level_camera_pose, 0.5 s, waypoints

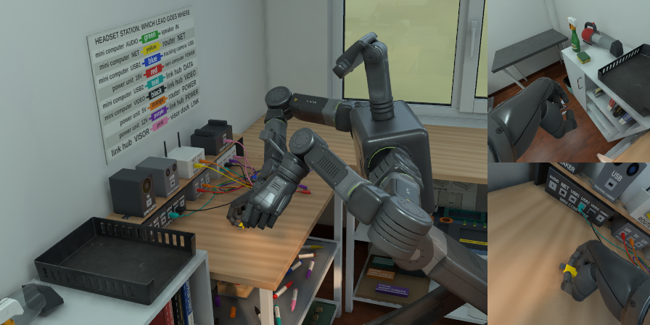R -56 907 1648, -6 99 -16, -94 0 35, 4, tips 18 33 107, 18 59 109, 6 44 67, -9 40 59, -21 40 54. L -14 639 1179, -34 91 23, 57 0 82, 7, tips 17 -31 107, 18 -62 108, 6 -43 74, -10 -40 66, -22 -39 60. Base. Camera 907, -2 38 92, 100 6 0
R486727662494599484406500535004t500500500i500500500m500500500r500500500l500500500 L497660545466591523557500582007t500500500i500500500m500500500r500500500l500500500 B500500500

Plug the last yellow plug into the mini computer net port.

R484726663494599484406500535000t504530478i507472476m500501496r499502498l500501498 L497660545466591523556499583006i500499500m500500499 B500500501
